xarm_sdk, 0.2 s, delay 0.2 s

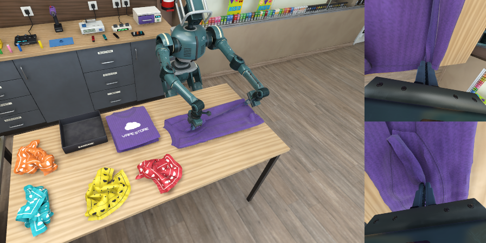R 610 -252 43, -11 0 -99, 99 -2 -11, 4. L 540 249 32, -52 1 -85, -85 2 52, 3. Base. Camera 1427 -804 1102, -60 35 -72, 44 89 6
right.set_servo_cartesian([609.7, -251.5, 43.4, -173.8, 0.3, 88.7])
right.set_gripper_position(31)
left.set_servo_cartesian([540.2, 249.3, 32.0, 148.6, -0.2, -91.1])
left.set_gripper_position(25)
base.move(0.0, 0.0, 0.0)

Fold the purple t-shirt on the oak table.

right.set_servo_cartesian([609.8, -251.4, 43.8, -173.9, 0.4, 88.7])
right.set_gripper_position(42)
left.set_servo_cartesian([539.4, 249.9, 32.0, 148.6, -0.1, -91.2])
left.set_gripper_position(47)
base.move(-0.1, 0.2, 0.0)
